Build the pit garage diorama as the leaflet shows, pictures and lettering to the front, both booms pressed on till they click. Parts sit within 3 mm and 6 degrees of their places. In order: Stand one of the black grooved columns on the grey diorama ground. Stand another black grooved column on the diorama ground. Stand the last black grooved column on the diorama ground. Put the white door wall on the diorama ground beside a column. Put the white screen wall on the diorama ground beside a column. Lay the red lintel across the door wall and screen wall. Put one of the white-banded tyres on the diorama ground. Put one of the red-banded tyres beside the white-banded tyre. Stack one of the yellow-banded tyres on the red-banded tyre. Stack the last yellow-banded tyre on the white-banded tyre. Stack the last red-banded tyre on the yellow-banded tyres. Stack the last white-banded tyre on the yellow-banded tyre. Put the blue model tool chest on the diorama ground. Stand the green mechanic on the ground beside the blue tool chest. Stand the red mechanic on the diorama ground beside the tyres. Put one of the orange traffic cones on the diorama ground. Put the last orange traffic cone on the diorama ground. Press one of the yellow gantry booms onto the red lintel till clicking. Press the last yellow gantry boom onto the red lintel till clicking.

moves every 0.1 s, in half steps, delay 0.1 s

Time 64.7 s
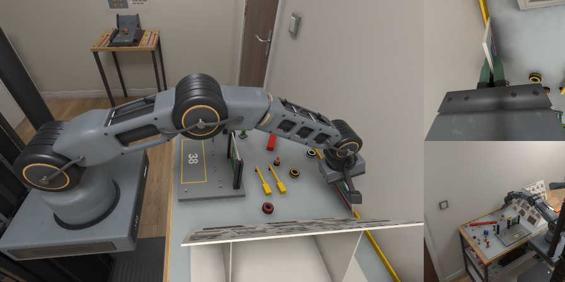C542 R597627346542590505410543491003e496555336

R476442518499500503500
R453434535498500505500
R427434554499500510500
R409440566499500514500
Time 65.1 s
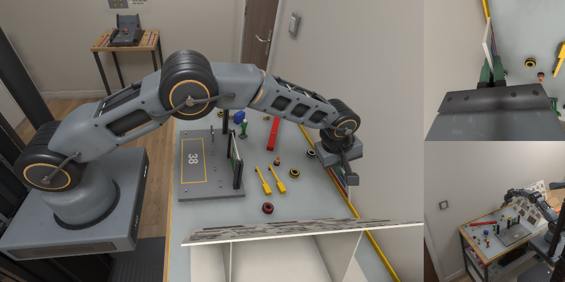C542 R590615352540591505409540491003e492545337

R397448575498500517500
R393456579499500519500
R391462580498500522500
R390464581499502523500
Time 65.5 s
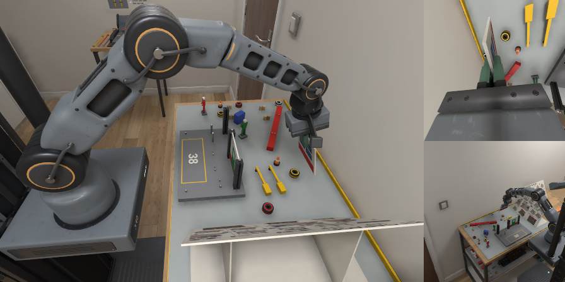C542 R568604368529596504405529490003e479528343

R390466581499502523500
R389468580498500522500
R389466577498500522500
R389464577497500520500
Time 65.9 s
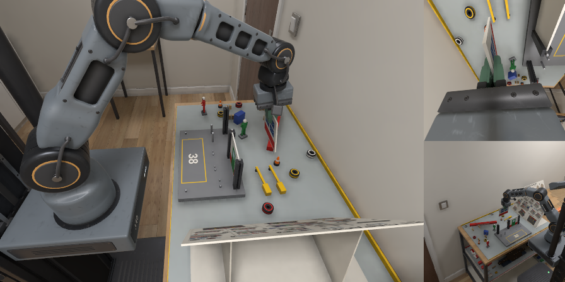C542 R544597385513599502401514491003e467520348

R394464572498500517500
R401468566499500514500
R424478549500500512500
R449490532
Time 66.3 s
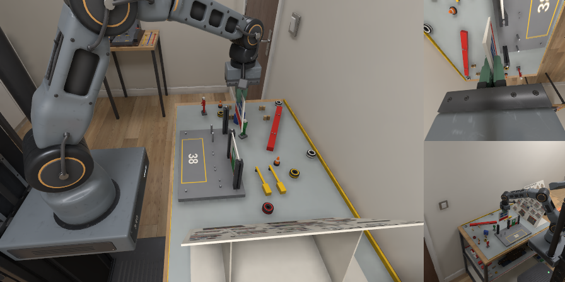C542 R523589400502600501400503491003e457515352

R475498516
R491500505501500502500
hold
hold
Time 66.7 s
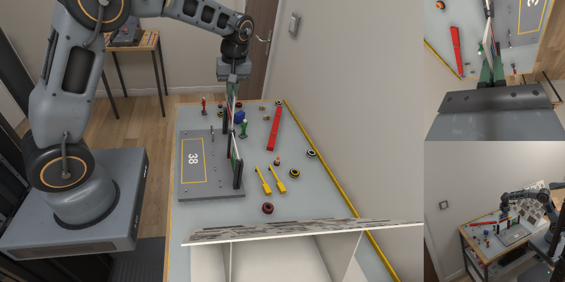C542 R518589403500600501400500491003e454514352

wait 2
R500502500
R498506501
R498510501
R498510501
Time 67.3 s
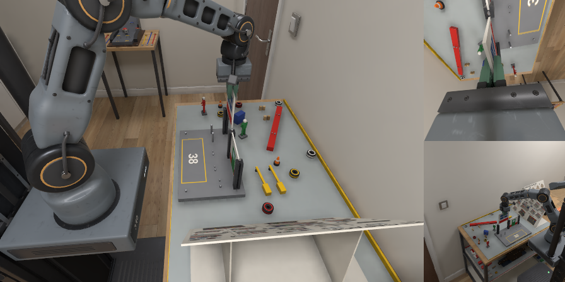C542 R518590403500600501400500491003e454514353

R500508500
R500508500
R500508500
R500508500
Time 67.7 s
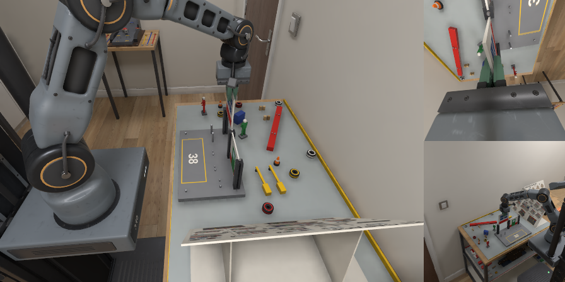C542 R518592404500600501400500491003e454514353

hold
hold
hold
R500520500
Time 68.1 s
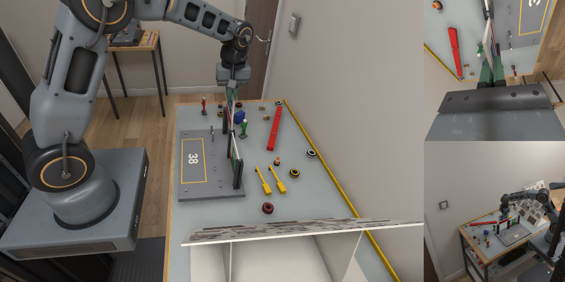C542 R518593404500600501400500491003e455514353

R500540500
R500550500
R500552500
R500552500
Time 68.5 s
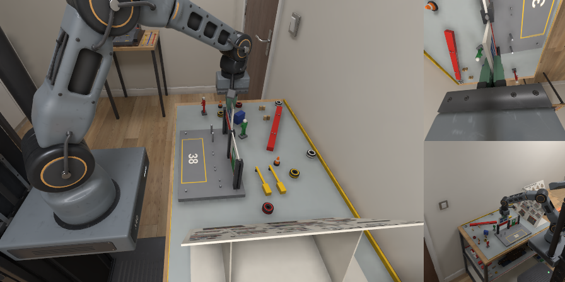C542 R517601404500600501400500491003e457516355

R500554500
R500554500
R500552500
R502544499
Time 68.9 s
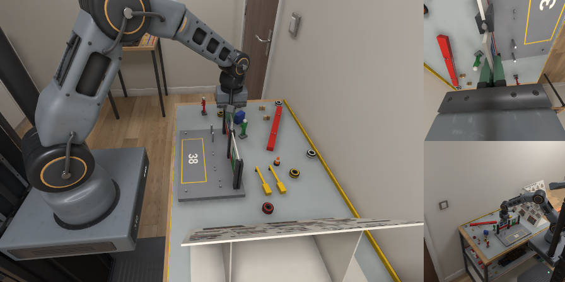C542 R518613404500600501400500491003e460519357

R499538498
R499526498
R500516500
R500506500
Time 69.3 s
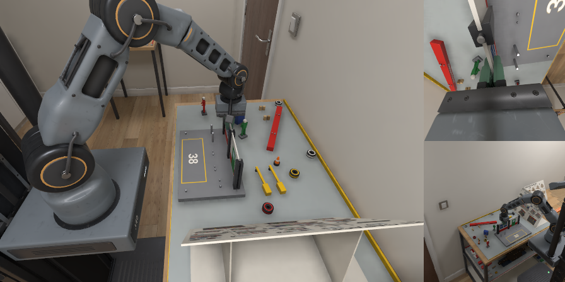C542 R518621403500600501400500491003e463522360

R500502500
hold
hold
R500502500500500500537
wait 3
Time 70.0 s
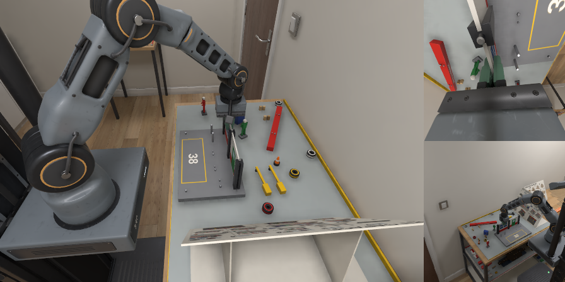C542 R518621404500600501400500491010e463522360

hold
hold
hold
hold
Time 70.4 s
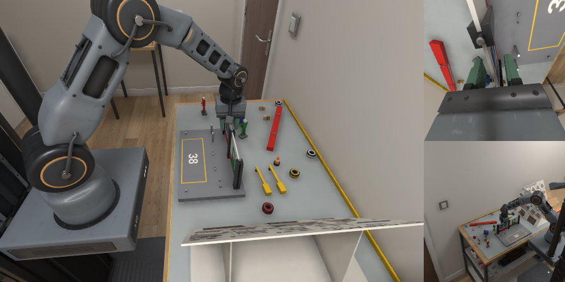C542 R518621404500600501400500491040e463522360

R500488500
R500470500
R501456497
R501452493
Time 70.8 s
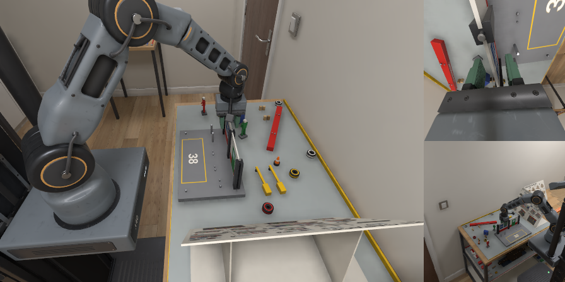C542 R518618404500600501400500491040e462521359

R500452475500498500500
R499452448500494500500
R497456420500486500500
R497462395498472501500
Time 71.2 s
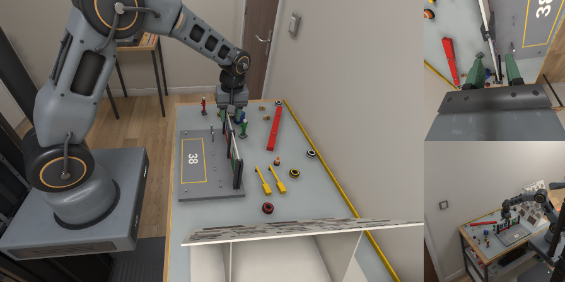C542 R518608398501600501401501489040e458516353

R498468380498460501500
R499474375498450501500
R501480374498446501500
R503486373498444501500
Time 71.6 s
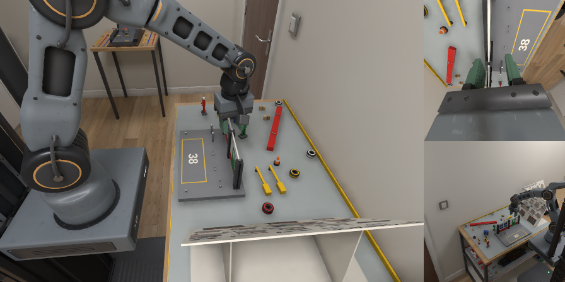C542 R517600373500600501408501462040e450509341

R501488378498448501500
R499488386498454501500
R499490407498466501500
R499494432497478499500
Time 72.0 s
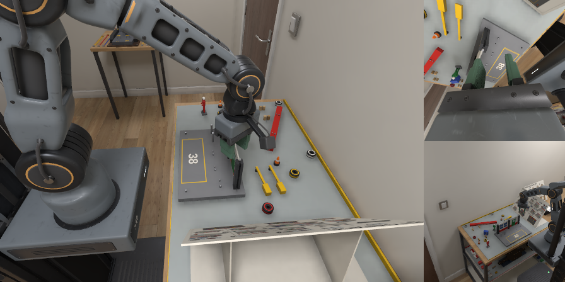C542 R517597347500600501429500430040e444506332

R500498459497488499500
hold
hold
R500500500500500500500
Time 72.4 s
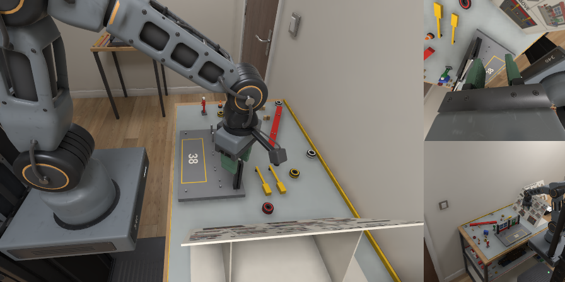C542 R517596337500600500437500423040e443505330

R500500500
hold
B498500503
B492500511
